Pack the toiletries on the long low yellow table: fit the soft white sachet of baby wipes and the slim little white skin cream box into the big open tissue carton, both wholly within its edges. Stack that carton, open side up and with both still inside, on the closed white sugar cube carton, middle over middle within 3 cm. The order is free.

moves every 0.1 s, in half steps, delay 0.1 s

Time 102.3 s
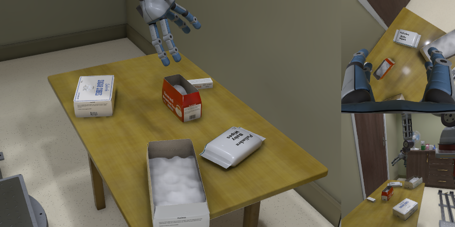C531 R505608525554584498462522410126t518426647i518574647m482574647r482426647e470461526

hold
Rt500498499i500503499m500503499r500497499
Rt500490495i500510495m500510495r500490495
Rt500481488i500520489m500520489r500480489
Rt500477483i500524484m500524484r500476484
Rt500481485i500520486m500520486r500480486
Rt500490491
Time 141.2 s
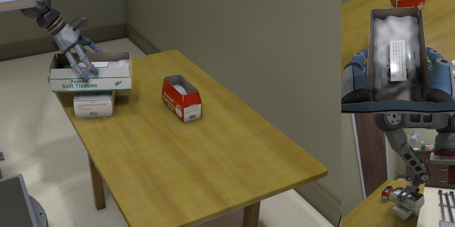C531 R434649583559581503504500400121t518428646i518565648m482572646r482422643e411522635

hold
hold
hold
R500500500
R501514498
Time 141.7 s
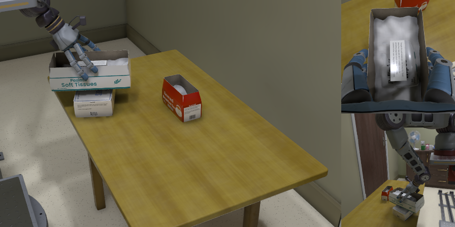C531 R434649584559581503505500400121t518428646i518565648m482572646r482422643e411522635

R502526497
R502530497
R501526498i500490502m500496502r500508504
R500518500t500501501i500497501m500499501r500503502
R500508500t500499500i500501500m500500501r500500499
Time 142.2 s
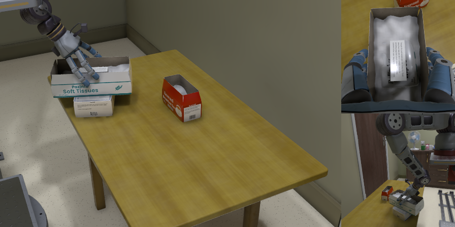C531 R434655584559581503505500400121t518428646i518565648m482573646r482421643e412528635

R500504500500500500500m500499500r500501500
Rt500499500m500499501r500501500
Rt500499500i500501500m500499501r500499500
Rt500497499i500503500m500502500r500498498
Rt500493497i500510498m500506498r500492495
Rt500491495i500515494m500509495r500486491
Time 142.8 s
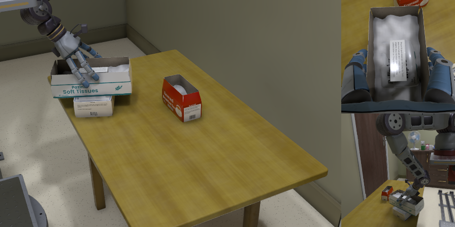C531 R434655583559581502505500400126t518425646i518568647m482577645r482418641e412528635

Rt500489493i500516491m500513491r500483489
Ri500512493r500489494
R500492500i500507495m500504497r500496498
R500474500m500499500r500501500
R502454504r500503502
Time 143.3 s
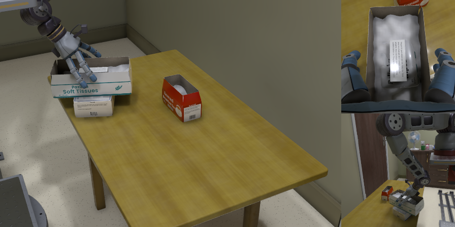C531 R434655583559581503505500400126t518413638i518586639m482590637r482402632e411528635

R507438507r500503502
R513430512r500502501
R519426518r500503501
R519434521r500503501
R515448516r500503502
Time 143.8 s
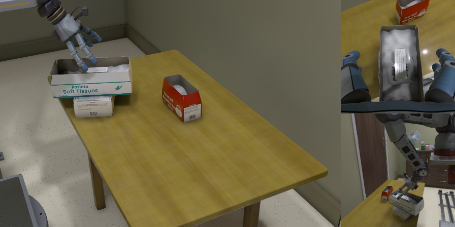C531 R437638586559581503505500400126t518412638i518587638m482588638r482407634e415506632

R510468510r500503502
Rr500503502
Rr500503502
Rr500502502
hold
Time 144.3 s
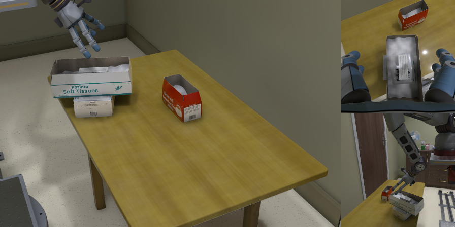C531 R439632588559581503505500400126t518412638i518587638m482588638r482411636e416501631

hold
hold
hold
hold
hold
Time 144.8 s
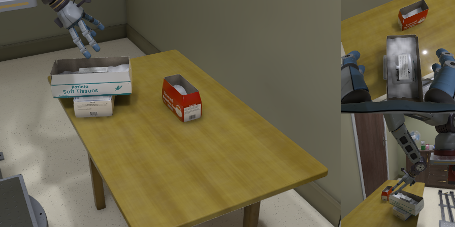C531 R439632588559581503505500400126t518412638i518587638m482588638r482412638e416501631

hold
hold
hold
hold
hold
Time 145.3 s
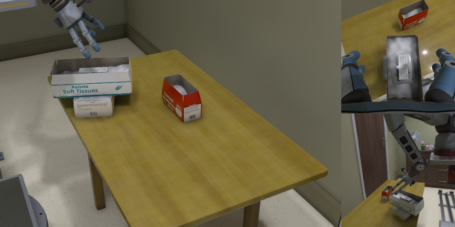C531 R439632588559581503505500400126t518412638i518587638m482588638r482412638e416501631

done
